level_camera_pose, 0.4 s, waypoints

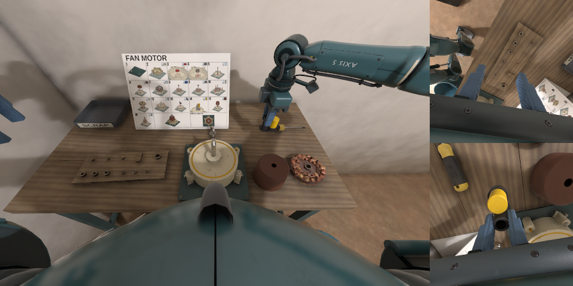R 176 343 393, -1 100 1, 1 1 -100, 22. L -388 195 206, -1 100 1, -34 -1 94, 51. Base. Head 0 50. Camera 491, 0 77 64, 100 0 0
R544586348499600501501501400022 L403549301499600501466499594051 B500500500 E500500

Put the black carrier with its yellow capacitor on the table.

R544608348499600501501501400000
